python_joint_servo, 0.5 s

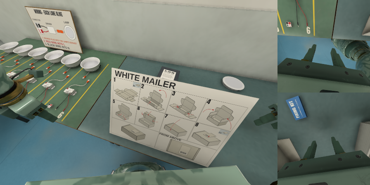R joints 114 115 -100 126 125 -116 66, 277 -510 103, -2 0 -100, -28 -96 1, 50. L joints 139 82 -124 139 129 -107 59, 348 327 136, 0 0 -100, -50 -87 -1, 50. Torso joints 244. Base. Camera 182 -5 470, 60 -4 -80, -6 -100 0
right.servo_j([1.988, 2.007, -1.743, 2.194, 2.189, -2.028, 1.155])
right.gripper.move(0.050)
left.servo_j([2.427, 1.426, -2.160, 2.421, 2.256, -1.868, 1.036])
left.gripper.move(0.050)
torso.move(0.244)
base.move(0.000, 0.000, 0.000)

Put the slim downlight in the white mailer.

right.servo_j([1.987, 2.005, -1.743, 2.193, 2.190, -2.028, 1.156])
left.servo_j([2.427, 1.425, -2.160, 2.420, 2.257, -1.867, 1.036])
base.move(0.021, -0.004, 0.021)
